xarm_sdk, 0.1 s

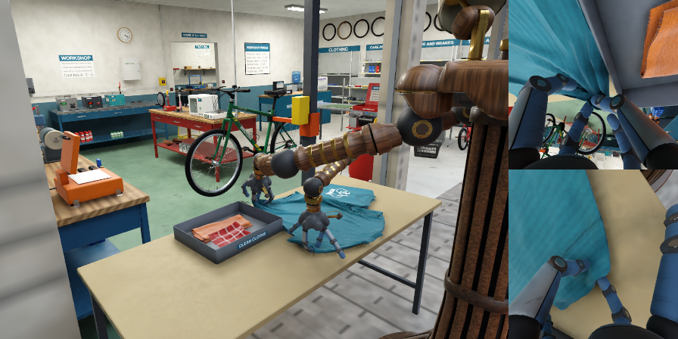R 485 225 20, 0 -7 -100, 0 100 -7, 26, tips 0 -23 179, 146 0 158, 0 23 179, -146 0 157. L 934 159 102, 42 -25 -87, -33 85 -41, 0, tips 0 8 179, 55 0 179, 0 -12 179, -54 0 179. Base. Camera -354 1295 789, 72 -63 -29, -66 -75 -3
right.set_servo_cartesian([485.0, 225.2, 19.9, -176.0, 0.0, 180.0])
right.set_gripper_position(113)
right.move_thumb(0.0, -22.8, 179.1)
right.move_index(145.6, 0.0, 157.7)
right.move_middle(0.1, 22.7, 179.2)
right.move_ring(-146.3, 0.1, 157.2)
left.set_servo_cartesian([933.8, 158.6, 102.2, -154.8, 15.9, -151.4])
left.set_gripper_position(1)
left.move_thumb(0.0, 7.8, 178.7)
left.move_index(54.8, 0.0, 179.0)
left.move_middle(-0.4, -12.0, 179.1)
left.move_ring(-54.4, 0.2, 178.9)
base.move(0.0, 0.0, 0.0)

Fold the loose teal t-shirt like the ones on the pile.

right.set_servo_cartesian([484.3, 222.2, 18.1, -175.9, 0.0, 180.0])
right.set_gripper_position(69)
right.move_thumb(0.0, -16.8, 179.1)
right.move_index(145.3, 0.0, 157.7)
right.move_middle(0.1, 16.7, 179.2)
right.move_ring(-146.4, 0.1, 157.0)
left.set_servo_cartesian([933.8, 158.6, 102.3, -154.9, 16.0, -151.4])
left.set_gripper_position(2)
left.move_thumb(0.0, -21.0, 156.6)
left.move_index(55.3, 0.0, 179.5)
left.move_middle(0.2, 29.1, 145.1)
left.move_ring(-55.4, 0.3, 179.6)
